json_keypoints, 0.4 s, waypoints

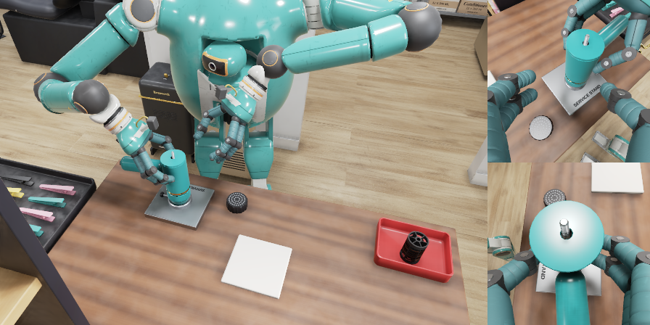R 428 -147 130, 15 63 -76, 97 -23 0, 49, tips 0 -34 145, 12 33 146, -12 30 146. L 407 -56 187, 38 -62 -69, -85 -52 1, 71, tips 0 44 146, 12 -44 147, -12 -44 147. Base. Camera 1079 7 763, -73 2 -69, 2 100 1
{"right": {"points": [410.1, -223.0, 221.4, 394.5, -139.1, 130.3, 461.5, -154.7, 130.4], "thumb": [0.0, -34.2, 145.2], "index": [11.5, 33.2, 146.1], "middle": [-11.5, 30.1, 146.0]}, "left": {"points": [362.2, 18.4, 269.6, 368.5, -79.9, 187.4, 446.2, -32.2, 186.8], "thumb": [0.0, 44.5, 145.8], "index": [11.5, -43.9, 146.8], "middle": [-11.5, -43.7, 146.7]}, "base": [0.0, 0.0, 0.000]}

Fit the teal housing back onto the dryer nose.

{"right": {"points": [410.7, -223.0, 224.5, 402.4, -140.9, 133.3, 454.7, -153.2, 133.3], "thumb": [0.0, -9.3, 137.5], "index": [11.5, 11.9, 140.6], "middle": [-11.5, 12.7, 141.4]}, "left": {"points": [362.2, 18.5, 269.6, 368.2, -80.1, 187.4, 446.5, -32.0, 186.8], "thumb": [0.0, 44.8, 145.8], "index": [11.5, -44.3, 146.8], "middle": [-11.5, -44.1, 146.8]}}
